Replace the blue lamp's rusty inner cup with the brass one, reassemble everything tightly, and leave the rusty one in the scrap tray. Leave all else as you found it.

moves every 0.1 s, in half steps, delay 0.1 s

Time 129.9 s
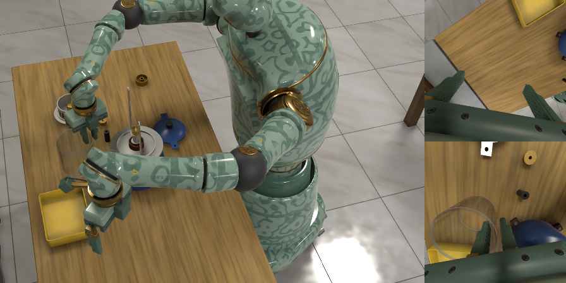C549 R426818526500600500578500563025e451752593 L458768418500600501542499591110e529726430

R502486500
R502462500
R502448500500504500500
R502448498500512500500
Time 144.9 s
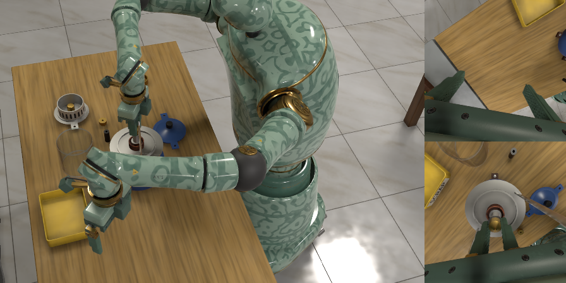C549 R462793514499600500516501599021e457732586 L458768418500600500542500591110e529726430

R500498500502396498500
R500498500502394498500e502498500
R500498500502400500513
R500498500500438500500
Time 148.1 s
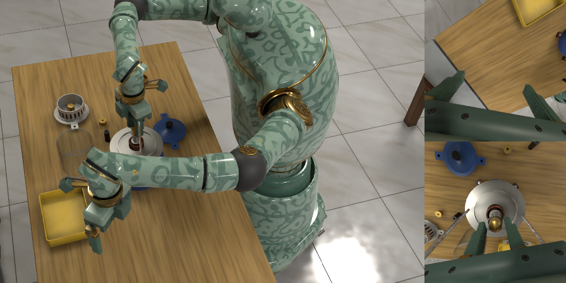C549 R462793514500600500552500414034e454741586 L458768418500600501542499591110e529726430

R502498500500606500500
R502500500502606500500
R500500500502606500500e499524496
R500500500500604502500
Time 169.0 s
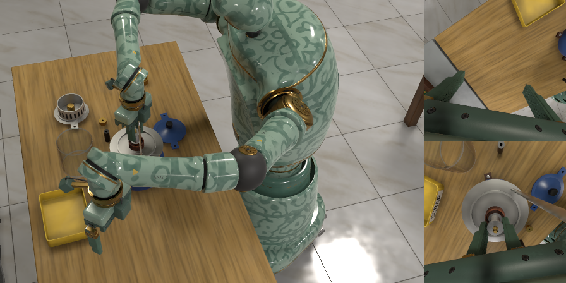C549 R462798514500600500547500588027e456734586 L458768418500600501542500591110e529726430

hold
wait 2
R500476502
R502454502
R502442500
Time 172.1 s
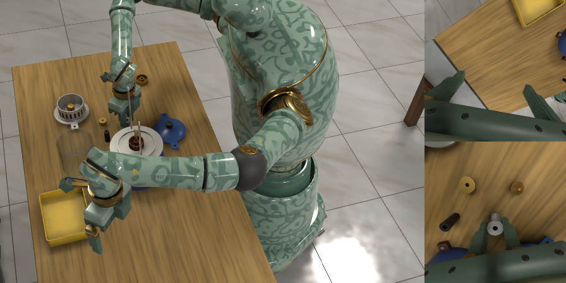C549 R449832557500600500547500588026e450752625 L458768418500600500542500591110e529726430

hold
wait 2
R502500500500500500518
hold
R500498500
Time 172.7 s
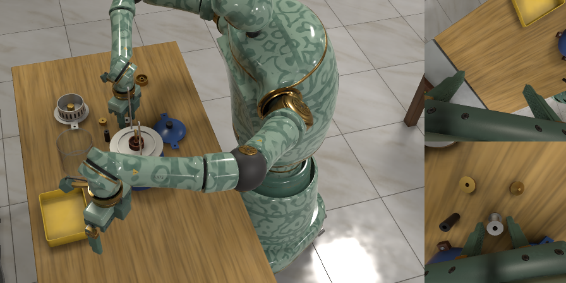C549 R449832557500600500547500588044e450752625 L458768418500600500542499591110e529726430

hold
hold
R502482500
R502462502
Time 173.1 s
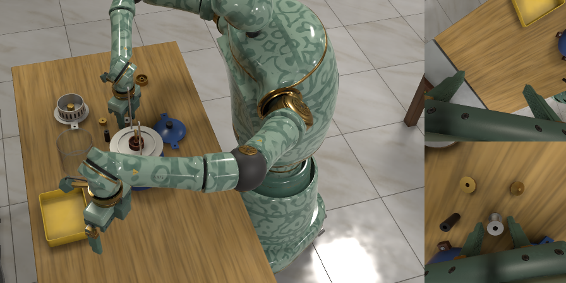C549 R449831557500600500547500588044e450752625 L458768418500600500542500591110e529726430

R504458521500504500500
R508464546500508500500
R510468569500512500500
R511470583500514500516
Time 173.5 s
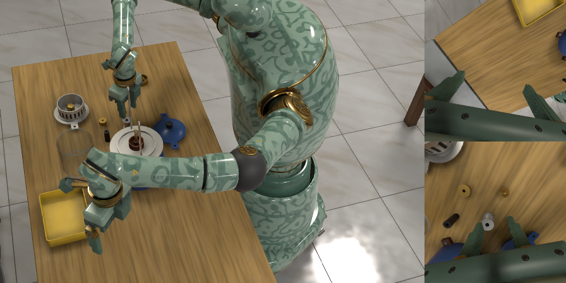C549 R450823563500600500551500586044e452748631 L458768418500600501542499591110e529726430

R512486592500514500500
R513506596502514498500
R513518594502514498500
R513524594500516500500
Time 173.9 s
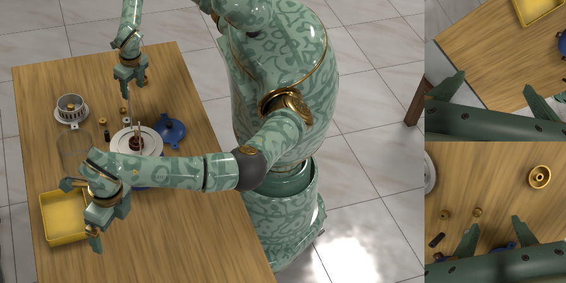C549 R452822584500600500560500580060e461747651 L458768418500600501542499591110e529726430

R513524594500516500500
R513518594502514498500
R510514579502512500500
R509512563502510500500
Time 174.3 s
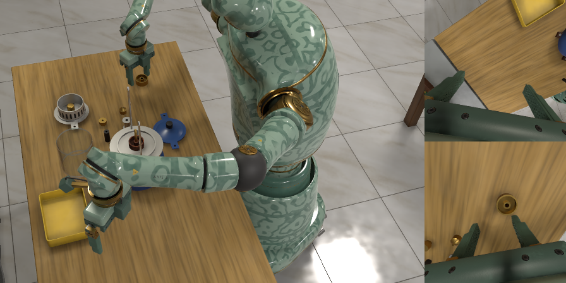C549 R455826604500600500569500573060e475751669 L458768418500600501542499591110e529726430

R505508538
hold
hold
R500498500
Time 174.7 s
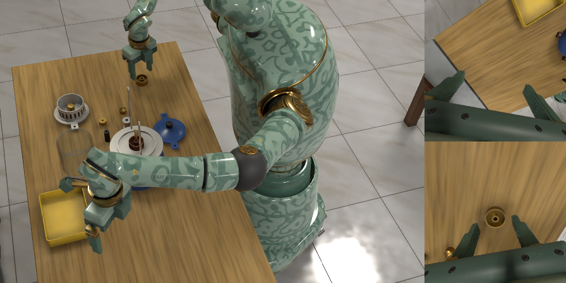C549 R456828611500600500571500571060e483754675 L458768418500600501542499591110e529726430

L502498502
L498494522
L493488548498500500500e497496504
L490482575498502500500e495492507
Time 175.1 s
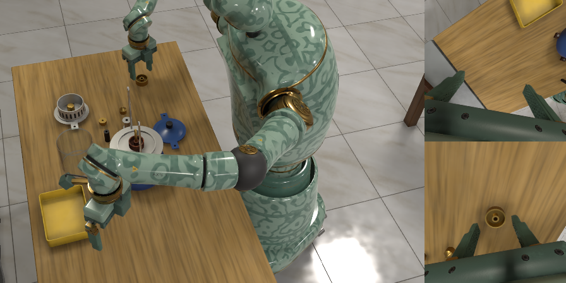C549 R456828611500600500571500571060e483754675 L458767422500600500542500591110e529725430

L491482594
L492480600
L494480602500502500460
L500480602502502500460
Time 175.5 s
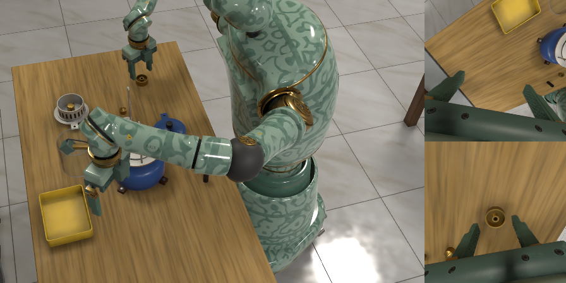C549 R456828611500600500571500571060e483754675 L455763442500600499543501590110e527722433

L502480602502502500460
L506482601500502500482
L510484601
L514490602
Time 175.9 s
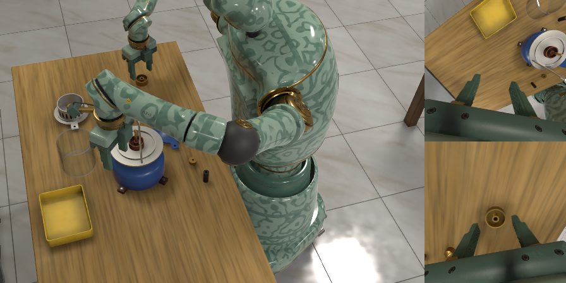C549 R455828611500600500571500571060e483754675 L456759465500600499544501590055e524716439

L516496603502502500500e479488525
L518508601
L519522597
L515532596
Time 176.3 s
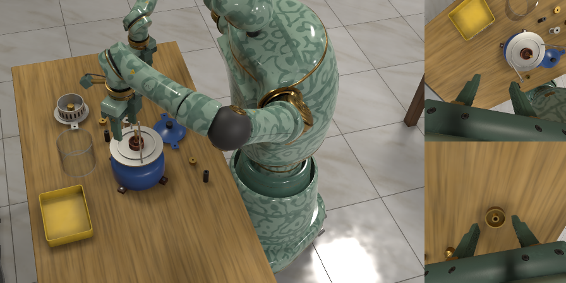C549 R456828611500600500571500571060e483753675 L460760487499600499545501589055e520712445

L511542594502502498500
L509552587
L504558580500502500500
L499558559
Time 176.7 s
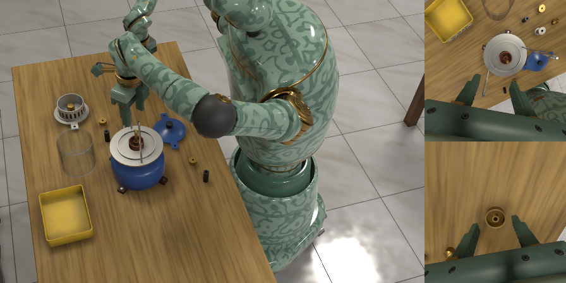C549 R456828611500600500571500571060e483753675 L462771507500600499546501589055e512712453

L498554532
L500546510
L502536502
L502520500
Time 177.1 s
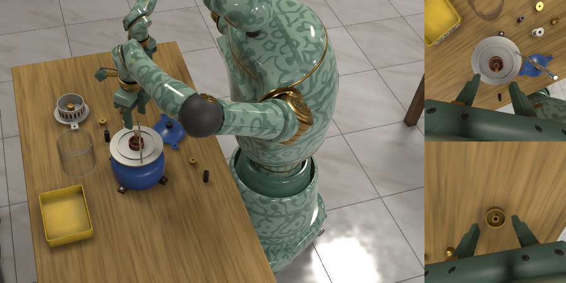C549 R455828611500600500571500571060e483753675 L462782514500600499547501588055e506716457

hold
hold
L495518503502500500500
L491538506
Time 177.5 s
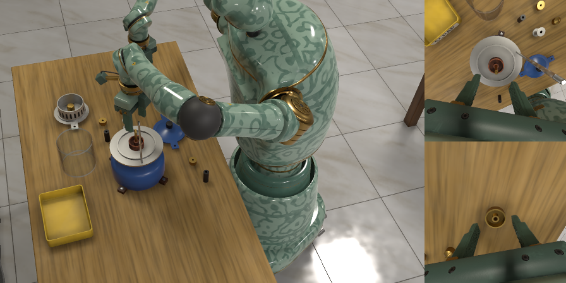C549 R456828611500600500571500571060e483753675 L462784514500600499547501588055e505717457

L493552503
L500556502
L502558500
L502556498
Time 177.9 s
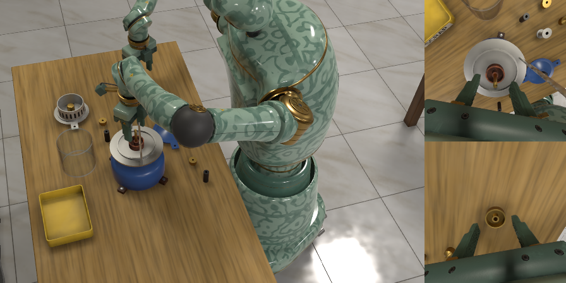C549 R456828611500600500571500571060e483754675 L461796515500600500547500588055e501723456

L502550500
L502538500
L502520500
hold
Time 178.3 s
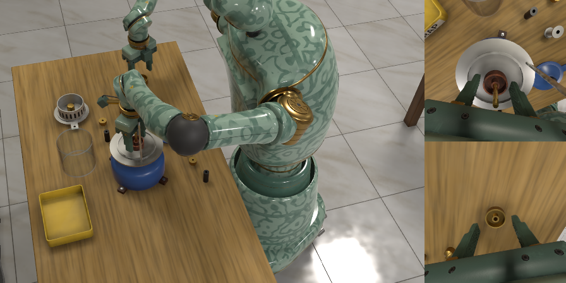C549 R455828611500600500571500571060e483753675 L461806515500600500547500588055e499730456

hold
hold
L500498498500500500460
L500498498500500500460
L500498500500500500490
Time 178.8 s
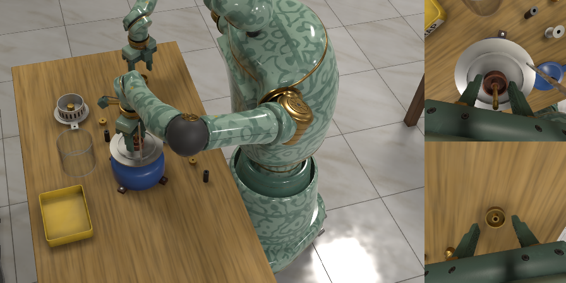C549 R456828611500600500571500571060e483753675 L461806515500600500547500588043e499730456

L500498500500500500490
L500498500500500500490
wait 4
L502476500
L500452500
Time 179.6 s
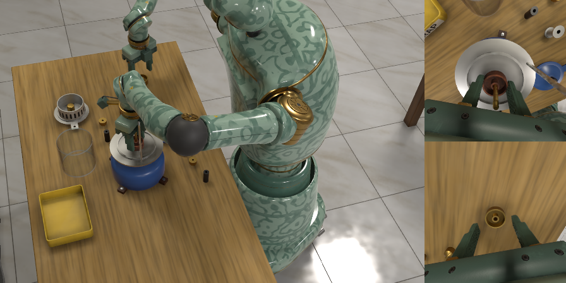C549 R456828611500600500571500571060e483753675 L461806515500600500547500588042e498730456

L500440500
L500438500e517460505
L500438500
L497442495
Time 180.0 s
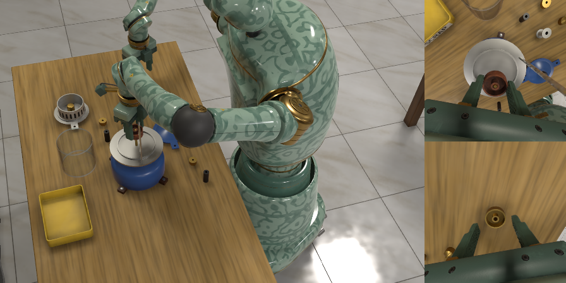C549 R456828611500600500571500571060e483754675 L461793515500600500547500588042e502723456

L480460476500498502500
L462482452500494502500
L445500433500490500500
L437512423500488500500
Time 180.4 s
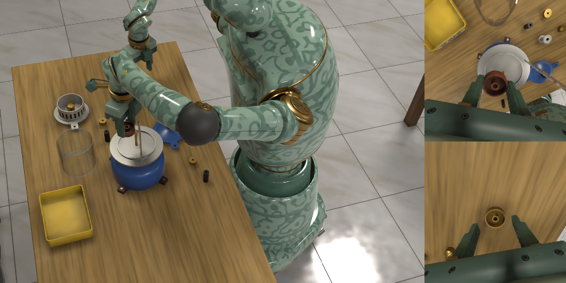C549 R456828611500600500571500571060e483754675 L454786507500600500544500590042e504720455

L433524421500488500500
L435536423500488502500
L440550428498488502500
L447564433498488502500
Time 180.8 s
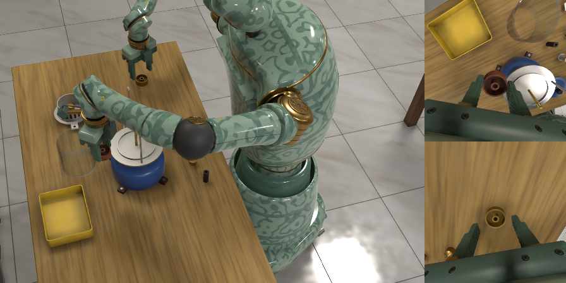C549 R456828611500600500571500571060e483754675 L439792490500600501535499594042e502728452

L452574440500488502500
L456582441500486502500
L458582441498488502500e479556513
L459578444498488502500e480554519
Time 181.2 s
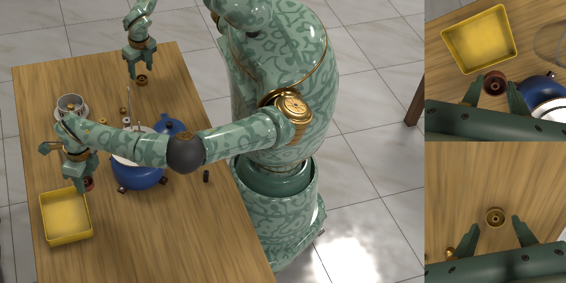C549 R455828611500600500571500571060e483754675 L429809476501600501526499597042e497741452

L465566449500490502500
L473550460500492502500
L484526479
L495508495
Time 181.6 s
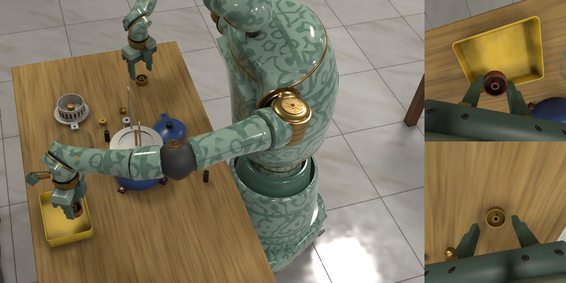C549 R455828611500600500571500571060e483754675 L422822466501600501519499598042e493752457

hold
hold
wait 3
L500496502
hold
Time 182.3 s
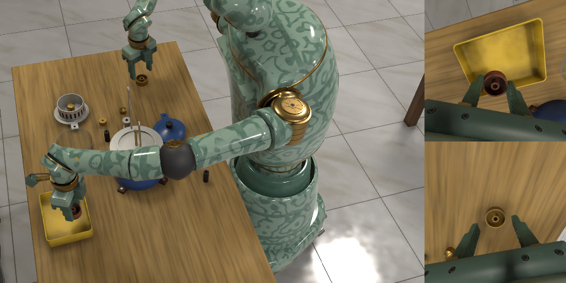C549 R456828611500600500571500571060e483754675 L421822466500600500519500598042e493754457

L500498500
hold
hold
L498518500
L494536499
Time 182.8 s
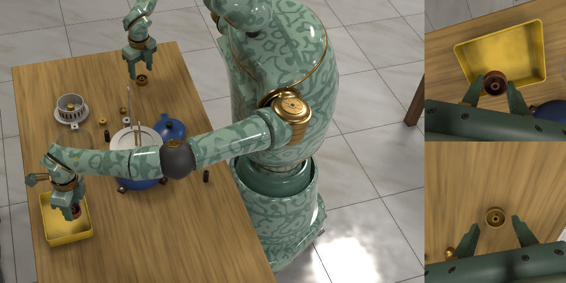C549 R456828611500600500571500571060e483754675 L421823466500600500519500598042e492754458

L496546499
L500546500
L500534500
L500522500
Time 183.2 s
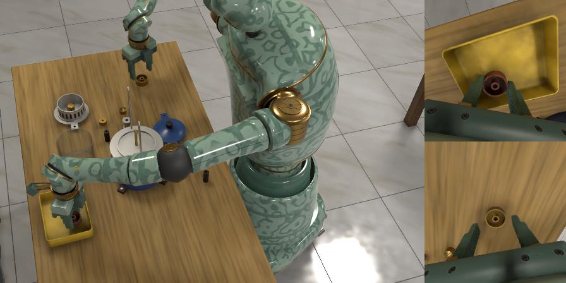C549 R456828611500600500571500571060e483754675 L420833466500600500519500598042e491760460

hold
L502504498
hold
hold
L500500500
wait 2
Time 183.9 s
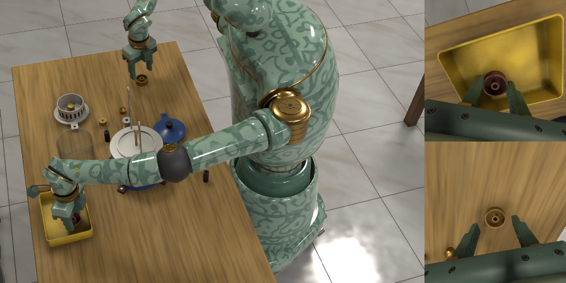C549 R456828611500600500571500571060e483754675 L420834466500600500519500598042e491762462

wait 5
L500498500500500500513
hold
hold
hold
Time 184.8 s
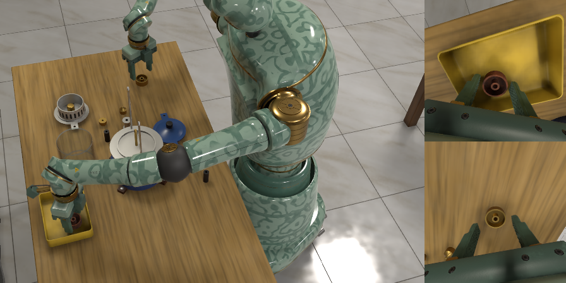C549 R455828611500600500571500571060e483754675 L420834466500600500519500598055e491762462

L502494500
L502474500
L504454499
L516448493500498500500
L529452487500494500500
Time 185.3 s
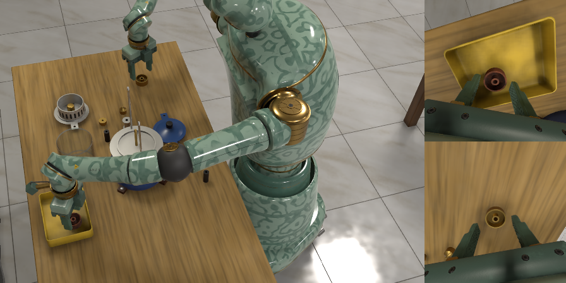C549 R455828611500600500571500571060e483754675 L420829466500600500519500598055e491759460

L553450475500490500500
L576444465500488500500
L584444461500486498500e573442424
L585444459502484498500
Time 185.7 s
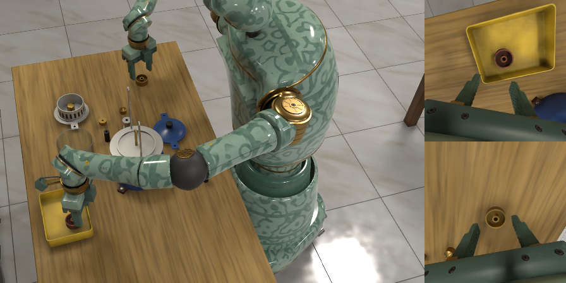C549 R455828611500600500571500571060e483754675 L431818461499600500513501599055e501748445

L582446460502484498500
L585446459500486498500
L587444459500486498500
L584446461500486498500
